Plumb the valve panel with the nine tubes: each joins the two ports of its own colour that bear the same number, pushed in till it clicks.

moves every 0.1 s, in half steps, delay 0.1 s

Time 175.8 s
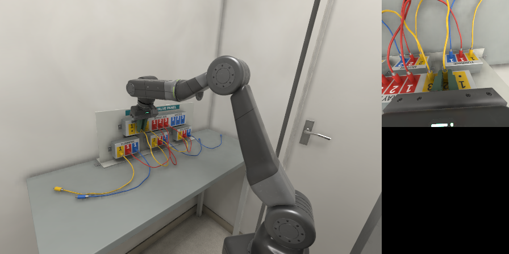C518 R444574447478595522429500430011e526501375

R507496495
hold
hold
R507498495500500500513
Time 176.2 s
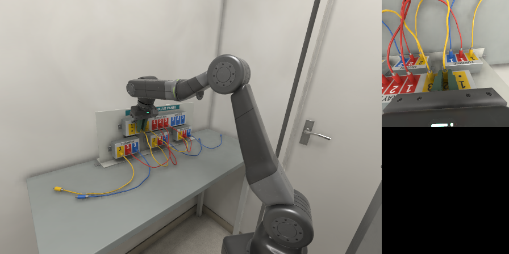C518 R444574447478595522429500430011e527500375

hold
hold
hold
hold
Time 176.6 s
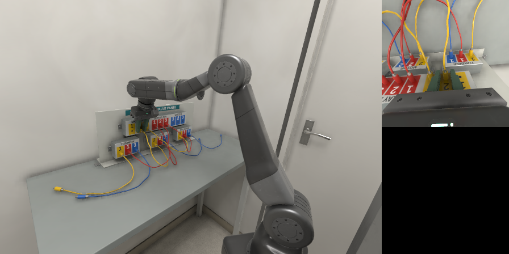C518 R445574446478595522429500430024e527500375

R501498498
R503494497
R507486495
R509472492
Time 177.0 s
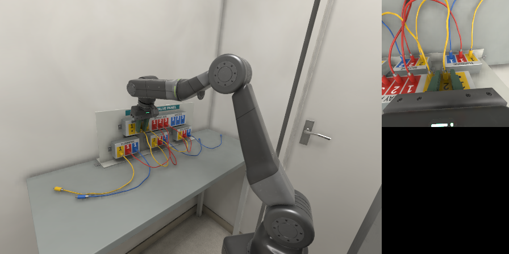C518 R445573446478595522429500430024e528500374

R513458488
R511454475500498500500
R503464463500496500500
R484484450500494500503
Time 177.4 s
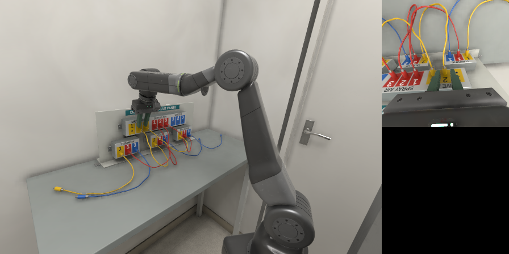C518 R446565441478595522430500429024e531497371

R462512439500490500500
R447532429500486500500
R441540427500486500500
R441540427499486502500
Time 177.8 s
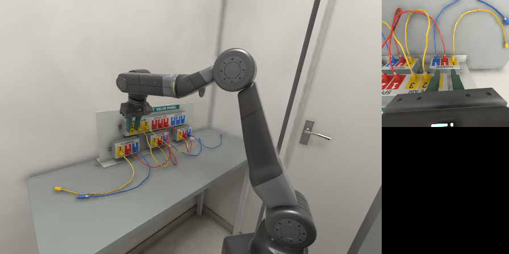C518 R435570426476595520437501423027e527498366

R441540427499486502500
R440542428500486500500
R439542427500486500500
R439542427499486502500
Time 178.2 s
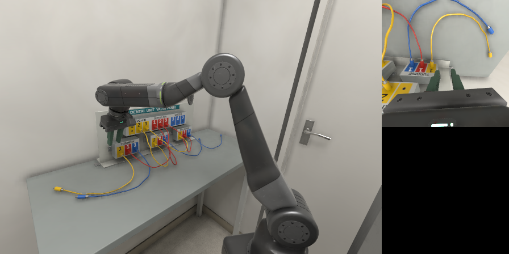C518 R421580410475595517445500416027e518503362

R441540427499486502500
R441540427500486500500
R440540428500484500500
R440542428500484500500
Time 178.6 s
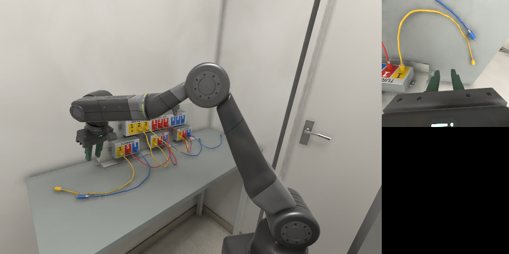C518 R408589394473595514455500411027e508509357

R440542428500486503500
R445542432500488503500
R451540446499490502500
R464536465500492500500
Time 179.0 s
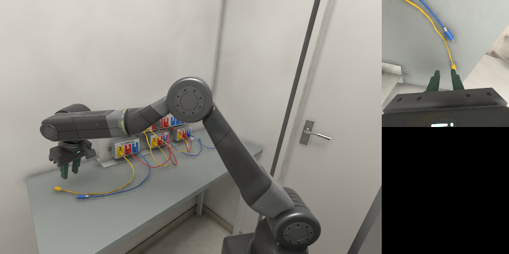C518 R395599380471595511463500407027e498517352

R480526483
R494514495
R500504500
hold
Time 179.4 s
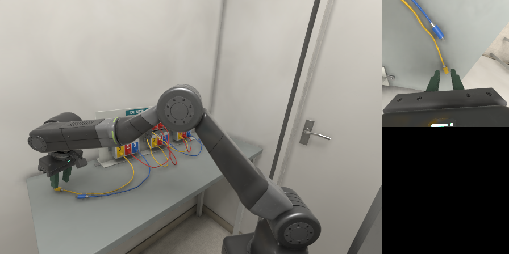C518 R392603378471595511465500406027e496520351

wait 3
R503500503
hold
R502498501
hold
hold
